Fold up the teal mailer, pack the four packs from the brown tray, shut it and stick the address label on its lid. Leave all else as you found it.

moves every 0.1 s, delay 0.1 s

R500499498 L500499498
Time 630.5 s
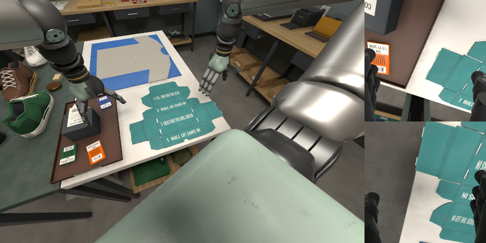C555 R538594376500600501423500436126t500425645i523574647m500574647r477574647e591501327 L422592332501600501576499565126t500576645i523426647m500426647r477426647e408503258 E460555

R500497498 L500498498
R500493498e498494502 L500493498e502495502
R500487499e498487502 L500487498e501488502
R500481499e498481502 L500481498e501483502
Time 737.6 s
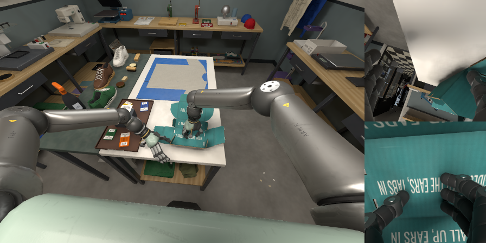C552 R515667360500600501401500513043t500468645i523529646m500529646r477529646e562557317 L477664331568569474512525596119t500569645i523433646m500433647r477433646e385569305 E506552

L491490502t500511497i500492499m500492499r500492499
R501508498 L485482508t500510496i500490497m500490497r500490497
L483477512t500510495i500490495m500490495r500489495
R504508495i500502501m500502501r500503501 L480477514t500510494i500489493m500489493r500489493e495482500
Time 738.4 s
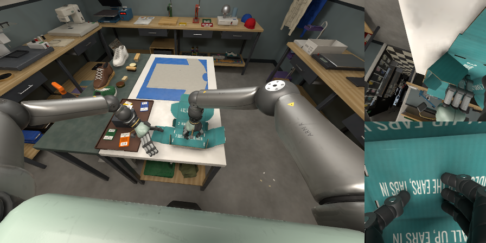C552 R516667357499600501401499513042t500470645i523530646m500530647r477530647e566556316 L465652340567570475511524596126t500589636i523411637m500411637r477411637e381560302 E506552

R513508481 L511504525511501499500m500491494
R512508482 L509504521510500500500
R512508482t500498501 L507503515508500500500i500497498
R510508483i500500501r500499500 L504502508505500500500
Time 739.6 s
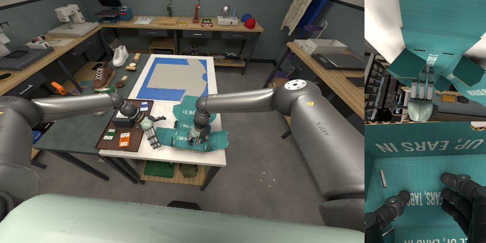C552 R522667347499600501401499513042t500470645i523529647m500530647r477530647e576555315 L469654354568573489513503599126t500601626i523399630m500399629r477401631e384562305 E506552

L500511511495511499500
Rt500496501 L501513515495513499500
Rr500501500 L500516516494515499500
Rr500501501 L501516516493515499500
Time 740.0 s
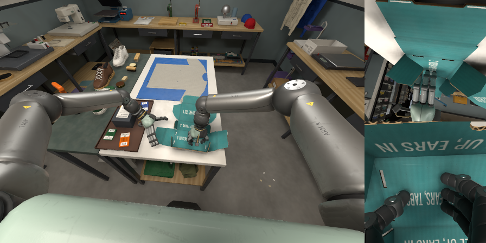C552 R522667347499600501401499513042t500470645i523529647m500529647r477529646e576555315 L469659358566570474528510596126t500601626i523399630m500399629r477401631e398563315 E506552

Rt500495501i500501500 L508514515494514499500e576517522
L517510510497511500500e564521510
L524506501498506500500
Rr500499500 L530504494
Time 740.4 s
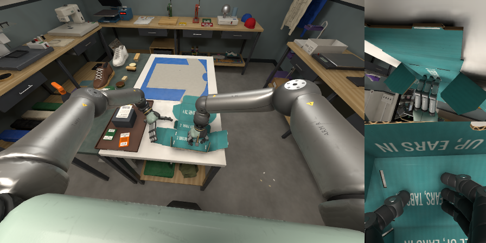C552 R522667347499600501401499513042t500470645i523529646m500530647r477530647e575555315 L471665364560566455547517587126t500601626i523399630m500399629r477401631e427569324 E506552

L527502487502498499500
L522500479505496498500
Rt500494501 L515499476508493496500
L512499476511490495500
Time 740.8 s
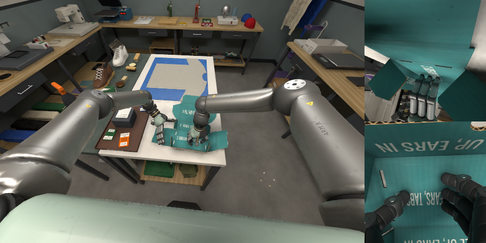C552 R521667347499600501401499513042t500470645i523530646m500530646r477530647e575555315 L482666359562566457546514588126t500602625i523399630m500399629r477401631e424570323 E506552

Ri500501501 L511499481509488496500t500499501
L512499488505487498500
Rt500498501 L512500493503489499500t500499502
Rm500502501 L511500495502491499500
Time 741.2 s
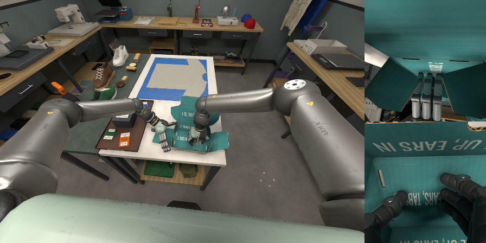C552 R522667347500600501401500513044t500466645i523529646m500528646r477528646e576555315 L488666353571567477530501595126t500602625i523399630m500399629r477401631e402573315 E506552

Rt500499501r500501501 L507499496501495499500
Lt500497503
Rt500500501i500502501m500503501r500502501
Lt500496503
